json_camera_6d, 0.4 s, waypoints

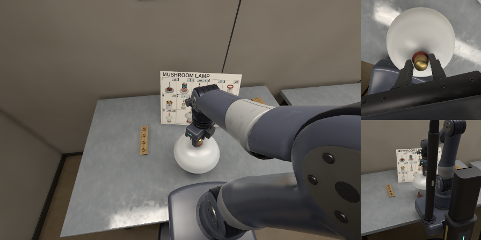R 71 78 594, 0 60 80, 68 -58 44, 35. Base. Head -7 53. Camera 750, 0 -60 -80
{"arm": {"position": [0.071, 0.078, 0.594], "rotation": [-0.732, -0.543, 0.412, 0.682, -0.583, 0.442], "gripper": 0.035}, "base": [0.000, 0.000, 0.000], "head": [-0.121, 0.921]}

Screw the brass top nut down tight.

{"arm": {"position": [0.071, 0.078, 0.594], "rotation": [-0.983, 0.148, -0.112, -0.185, -0.779, 0.599], "gripper": 0.035}, "base": [0.000, 0.000, 0.000], "head": [-0.121, 0.920]}
